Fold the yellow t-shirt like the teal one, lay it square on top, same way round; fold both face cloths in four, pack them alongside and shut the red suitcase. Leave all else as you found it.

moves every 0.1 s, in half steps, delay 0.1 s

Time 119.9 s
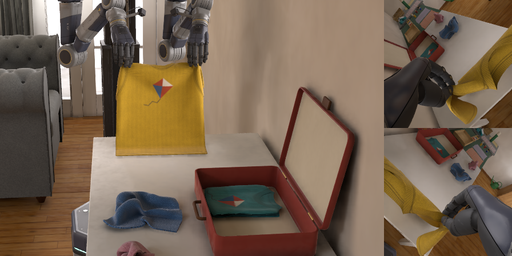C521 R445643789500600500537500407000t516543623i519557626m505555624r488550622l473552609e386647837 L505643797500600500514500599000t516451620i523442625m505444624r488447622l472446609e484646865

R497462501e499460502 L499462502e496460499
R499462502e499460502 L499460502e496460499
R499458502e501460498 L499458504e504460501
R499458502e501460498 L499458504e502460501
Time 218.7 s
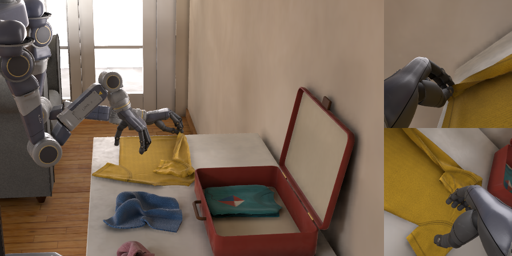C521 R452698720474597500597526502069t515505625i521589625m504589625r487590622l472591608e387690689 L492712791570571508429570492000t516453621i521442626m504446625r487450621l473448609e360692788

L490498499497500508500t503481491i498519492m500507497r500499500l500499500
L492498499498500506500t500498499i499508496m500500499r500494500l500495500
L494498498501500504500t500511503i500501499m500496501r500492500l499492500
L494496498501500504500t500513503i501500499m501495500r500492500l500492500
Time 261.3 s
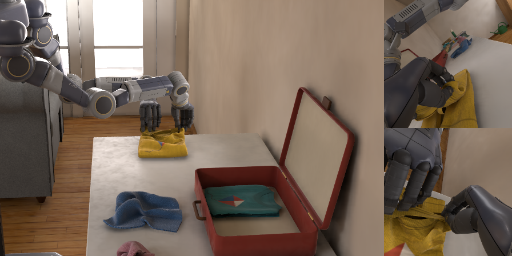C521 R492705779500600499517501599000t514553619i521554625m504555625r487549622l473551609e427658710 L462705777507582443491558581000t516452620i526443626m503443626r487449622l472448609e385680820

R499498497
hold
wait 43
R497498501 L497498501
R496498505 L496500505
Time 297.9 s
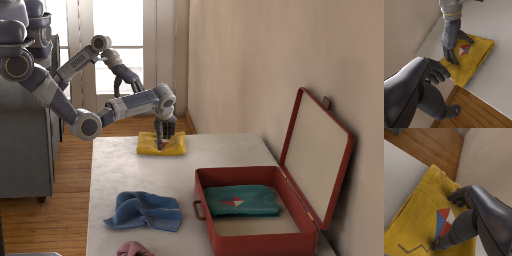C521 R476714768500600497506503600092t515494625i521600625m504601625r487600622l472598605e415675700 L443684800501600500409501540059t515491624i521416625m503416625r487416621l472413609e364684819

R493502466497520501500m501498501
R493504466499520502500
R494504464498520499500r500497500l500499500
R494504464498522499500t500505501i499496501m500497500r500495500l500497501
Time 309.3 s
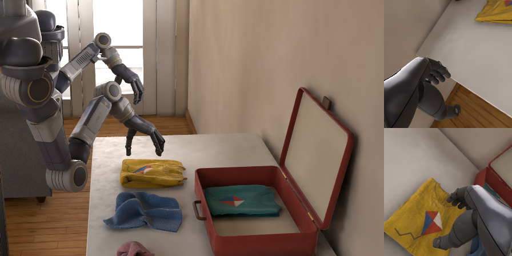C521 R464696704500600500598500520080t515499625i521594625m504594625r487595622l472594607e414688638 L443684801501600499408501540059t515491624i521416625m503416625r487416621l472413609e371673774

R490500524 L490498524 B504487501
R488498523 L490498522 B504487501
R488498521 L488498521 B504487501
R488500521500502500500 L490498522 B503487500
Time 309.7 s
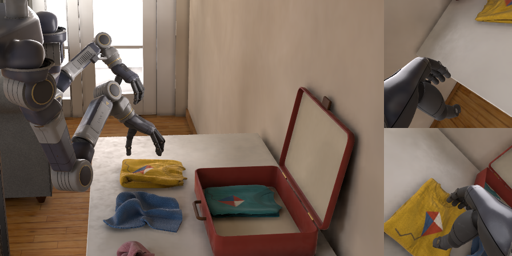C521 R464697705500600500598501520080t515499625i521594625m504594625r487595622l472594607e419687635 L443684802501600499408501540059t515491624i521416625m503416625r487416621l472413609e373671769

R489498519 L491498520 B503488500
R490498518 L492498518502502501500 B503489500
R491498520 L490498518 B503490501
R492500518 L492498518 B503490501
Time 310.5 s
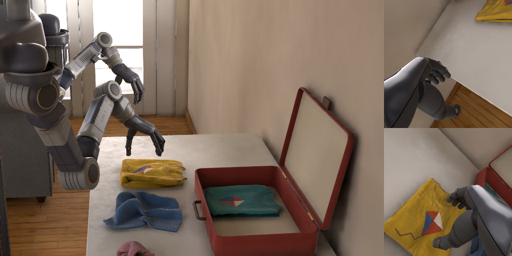C521 R464697705500600500598500520080t515499625i521594625m504594625r487595622l472594607e424684633 L443684801500600500409500540059t515491624i521416625m503416625r487416621l472413609e376667765

R492500512 L494498513 B502493501
R492498510 L494498511 B502494501
R495498509 L495498509 B502495500
R495500507 L495498507 B501495500
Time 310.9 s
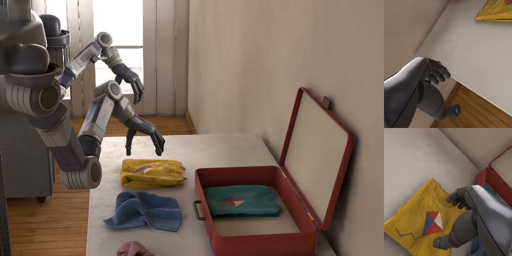C521 R464697705500600500598500520080t515499625i521594625m504594625r487595622l472594607e426683632 L443684802500600500408500540059t515491624i521416625m503416625r487416621l472413609e378666763

R496500505 L496498505 B501496500
R494498504 L495498502 B501496500
R497498503 L497498503 B501497500
R497498501 L497498503 B501498500
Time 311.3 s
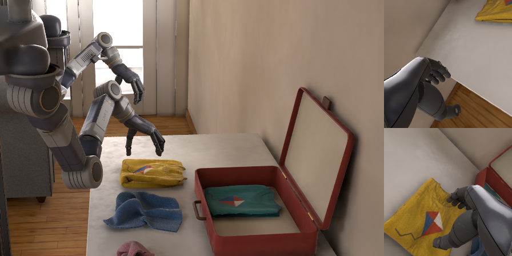C521 R464697705500600500598500520080t515499625i521594625m504594625r487595622l472594607e427683631 L443684802500600500408500540059t515491624i521416625m503416625r487416621l472413609e378665761

R497498501
hold
hold
hold
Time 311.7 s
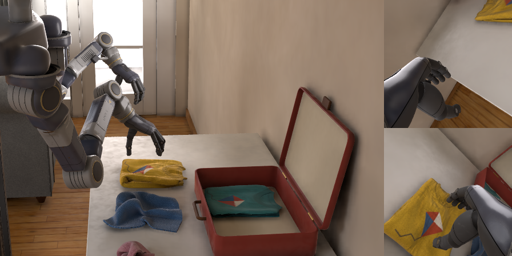C521 R464697705500600500598501520080t515499625i521594625m504594625r487595622l472594607e427682631 L443684802500600500408500540059t515491624i521416625m503416625r487416621l472413609e379665761

hold
R502498494 L503498486
R505496491500498500500m500499500r500499500 L509498474i500499500m501499500
R509492486502494501500t500505500i500497500m500498500 L516498461
R511492481502492501500t500502500i500499500m500499500l500501500 L520500448497498501500m500499500r500499500l500499500
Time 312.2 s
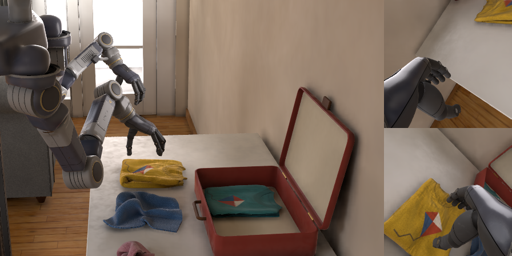C521 R465696704499600500598501521080t515499625i521594625m504594625r487594622l472594607e427683630 L445684798500600500408500540060t515491624i521416625m504416625r487416621l472413609e379667759

R514492477502492501500t500504500i500497500m500498500 L526500437
R517492476503492499500t500499500i500499500m500499500r500499500l500499500 L529500430t500501500m500499500
R516492478503492499500l500499500 L529500428497498501500
R515494480502492501500t500501500i500499500r500498500 L529500428i500499500r500499500e507520479
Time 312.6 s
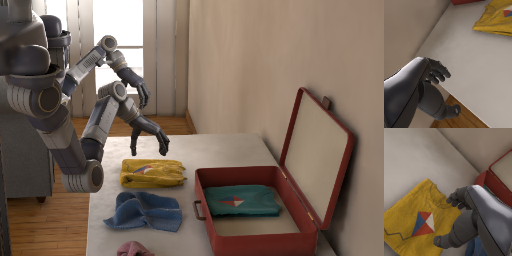C521 R468695700499600501596500526074t515503625i521591625m504592625r487594622l472594607e427684627 L450684786500600499408500539060t515491624i521415625m504415625r487415621l472412609e380672755

R515496480502492501500t500501500i500499500 L531502430e507518479
R517496481502492501500m500499500r500498500l500499501 L529502430498498499500t500501500m500499500e510518478
R514496484502490501500t500503500i500497500m500498500 L529502430497498501500
R514498484503490499500t500501500i500499500 L531502430l501499500
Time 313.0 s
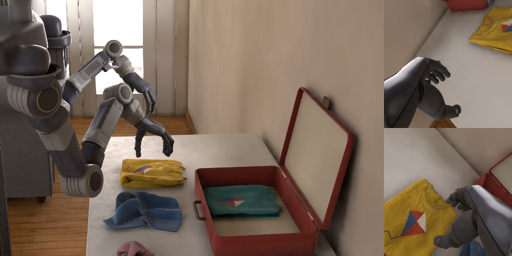C521 R473694696499600503594500533073t515503625i521591625m504591625r487591622l472594608e427686623 L458685769499600497407500538062t515492624i521415625m504414625r487414621l472412609e383677749

R513498486504492499500t500504500i500497500r500499500 L531504430498498499500
R513498488504492501500t500499500i500499500r500499500l500499500 L528504431498498499500
R512500489502492501500t500504500i500497500m500499500 L528504431497498501500
R514500490502492501500t500499500i500499500r500498500l500499500 L530506432497498501500
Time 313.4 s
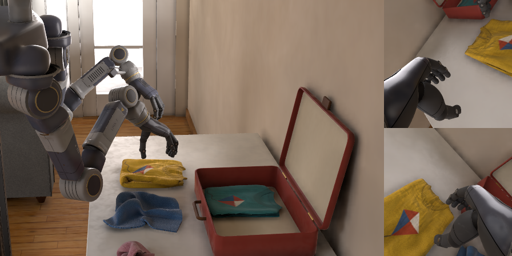C521 R476694693498600505592500540069t515505625i521588625m504590625r487590622l473591608e427686620 L464686754498600496407500536062t515492624i521415625m504414625r487414621l473411609e387681744

R513502492502492501500t500500499i500501500m500499500l500499501 L529510434498498499500l500499500
R512504491502494501500t500499500i500501500 L527514433498496499500e511512481
R512508491502494501500m500498500 L527520433497496501500l500501500
R511510493502494501500t500501500m499500500r500499500 L527524433497496501500
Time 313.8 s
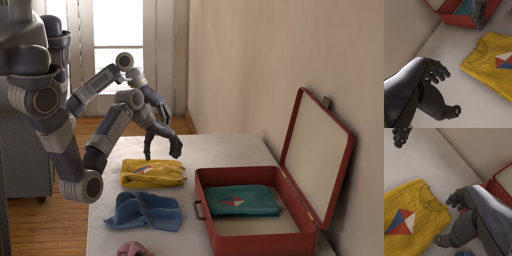C521 R479695692497600506589500545068t515505624i521588625m504589625r487589622l472591609e427687619 L471689739497600494406500534063t515492624i521415625m504414625r487414621l473411609e390684740

R511514493502494501500t500506500i500497500m500499500l500499500 L529530436498496499500
R510516495502494501500t500502500i500499500m500498500r500498500 L528532438498496499500
R510516495502496501500t500504500i500497500r500499500 L524530443l499498499
R508514496502496501500t500499500i501500500r500499500 L522526450500498500500l499498499
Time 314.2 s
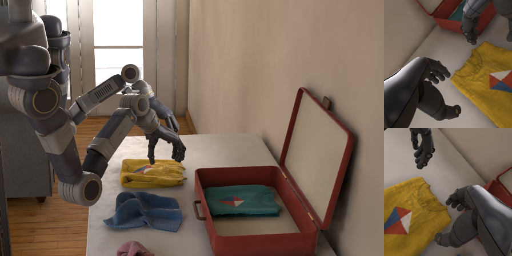C521 R482698691496600507587500549063t515508624i521586625m504587625r487587622l473589609e426688617 L478696725497600492405499532063t515492624i521415625m504414625r487414621l474416610e392687732

R503510499502496501500i501500500 L516520461500496500500l500498499
R503506499i500501500 L509514474l500498499
R501504498 L503506486
hold
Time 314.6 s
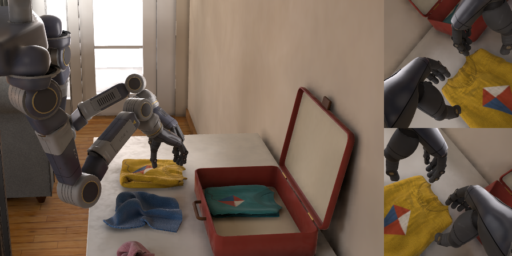C521 R483700691495600508586500551063t515508624i522586625m504587625r487587622l472589609e426688616 L481700719497600492405499530063t515492624i521415625m504414625r487414621l474418611e393688729

Ll499496499
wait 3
R499498497
Ll499498499
R499498497
R499498497
Ll499496499
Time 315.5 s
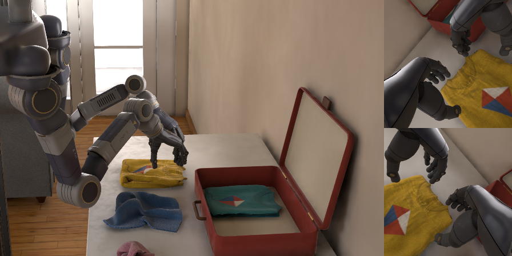C521 R483700691495600508586500551064t515508624i521586625m504587625r487587622l472589609e426688616 L481700718497600492405499530063t515492624i521415625m504414625r487414621l474418611e393689729

hold
R499500497 L499500497
R498504499 L499504497
R498510499500498500500 L499510497
R496516499 L498514499l500498499
R496518499 L498518499
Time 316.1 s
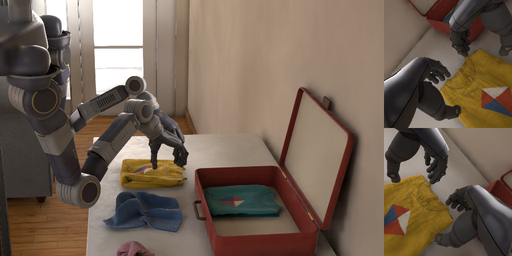C521 R483702691495600508586500551064t515508624i521586625m504587625r487587622l472589609e425688615 L481702718497600492405499530063t515492624i521415625m504414625r487414621l474417611e392689727

R497522501 L499522497
R497524501 L499524497l499496499
R496524499 L499524497499500502500
R496524499499500502500 L499524497e494500492
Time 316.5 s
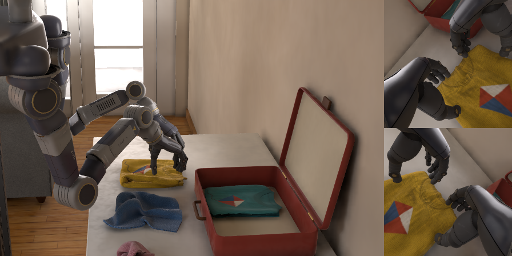C521 R483707691495600507586500551064t515508624i521586625m504587625r487587622l472589609e423689614 L481707718497600492405499530063t515492624i521415625m504414625r487414621l474418611e390690723

R497524501 L497524497e493502489
R497522501 L498522499e495504483
R497520501 L498518499502500501500e497502484
R498516499 L498516499e498500489
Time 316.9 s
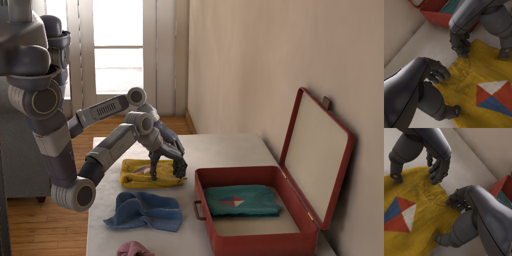C521 R482712692494600507586501551064t515508624i521586625m504587625r487587622l472589609e422689613 L481712718496600492405499530063t515492624i521415625m504414625r487414621l474417611e389691719

R496512499 L498512499
R498506499 L498506499
Rt500499500 L498504499
Lt501500501
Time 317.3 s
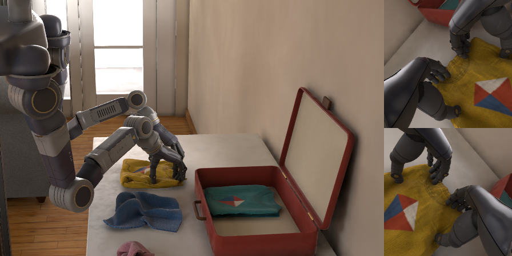C521 R482714692494600507586501551064t515508624i521586625m504586625r487587622l472589609e422689613 L481714718496600493405498530063t514492624i521415625m504414625r487414621l474417611e389691718

hold
Rm500500501 Lt501500501
Lm499499501
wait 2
Rt500501500i500499500r500496500l500496500 Lt500498500i500502500m499502501r501501500l499496498
Rt500508500i500495500m500498500r500494500l500493500 Lt500496499i500504500m500502500r501506500l499501498
Rt501516499i500492500m500495499r500494500 Lt501485499i499509500m500504500
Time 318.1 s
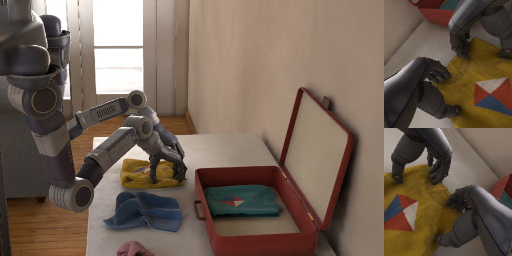C521 R482714692495600507586501551062t515509624i521585625m504586626r487584622l473585609e422689613 L481714718496600493405499530061t515491625i521416625m504415625r488416621l473416611e389691718

Rt501520498i500490500m500494499r500496500l500497500 Lt502474496i499515499m500508499r500506500l499503498
Rt501517498i500490499m500492499r500495500l500496500 Lt501478497m500509500r500506500l499504499
Rt500508499m500492500r500493500l500493500 Lt500488498i500510499m500510500r500509500l500508500
Rt500502500r500493500l500493500 Lt500498500m500507500r500508500l500508500
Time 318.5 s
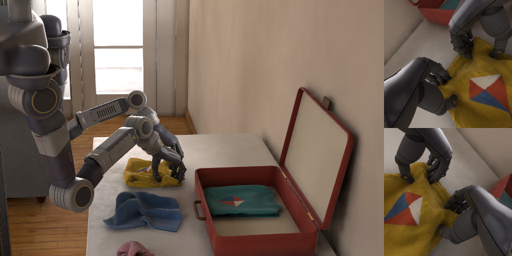C521 R482714692494600507586501551035t516527623i521575625m504580625r487579622l473580609e422689613 L481714718496600493405499530029t516470622i520429625m504422624r488423621l472421609e389691718

Rt499496500i500500501m500498500r500497500l500498500 Lt499505501i501500500m500503500r500503500l500503500
Rt499491501i500504501m500501500r500503500l500504500 Lt499512502i500493501m500498501r500496500l500495500
Rt499488501i500506500m500503500r500506500l500506500 Lt499515502i500489501m500495501r500492500l500493500
Rt499489501i500506500l500505500 Lt499514502m500495501r500492500l500494500
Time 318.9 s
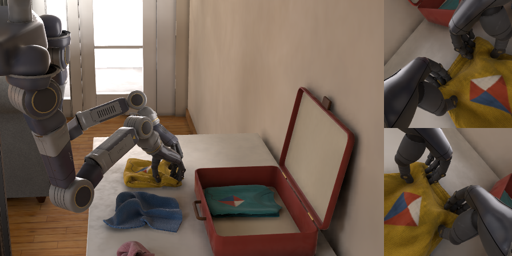C521 R482714692494600507586501551041t515520624i521576625m504578625r487577622l472580609e422689613 L481714718496600493405498530038t515478624i521425625m504424625r488424621l472422609e389691718

Rt500491501i500505500m500503501 Lt499511501m500495501r500496500l500496500
Rt500494501 Lt500508500m499495501
Rt500496500i500502500 Lm499495501
Rt500501500i500501500r500496500l500496500 Lt500499500m500498501r500504500l500504500
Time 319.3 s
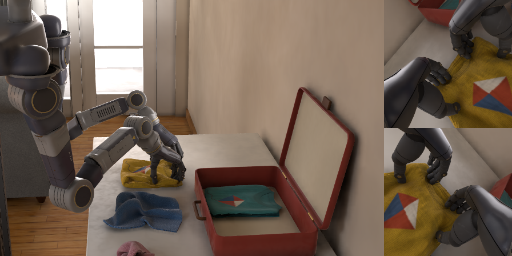C521 R482714692494600507586501551053t515512625i521580625m504580625r487580622l472582609e422689613 L481714718496600493405498530052t515488625i521421625m504422625r488420621l472418609e389691718

Rt500512499i500495500m500498500r500495500l500495500 Lt500489499i500504499m500501500r500506500l500506500
Rt501522497i500490499m500495499 Lt501480497i500508499m500504500
Rt502530493i500485498m500492498 Lt502473494i500512498m500506499
Ri500487498m500491499r500496500l500496500 Lt502478495i500511499m500507500r500503500l500503500
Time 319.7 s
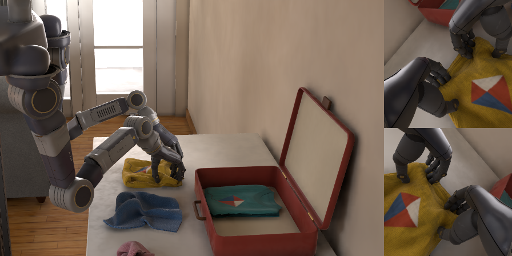C521 R482714692494600507586501551034t515526623i521574625m504577625r487575622l472577609e422689613 L481714718496600493405498530036t516476623i521426625m504423624r488425621l472424609e389691718

Rt501509498i500492499r500494500l500494500 Lt501488497m500507499r500505500l500505500
Rt500499501i500496500m500496500r500493500l500493500 Lt499498501m500505500r500506500l500506500
Rt499494503i499500500m500499500r500497500l500497500 Lt499503502i500502500r500506500l500505500
Rt499487504i500504501m500501501r500502500l500502500 Lt499505502i500501500m500503501r500505500l500504500
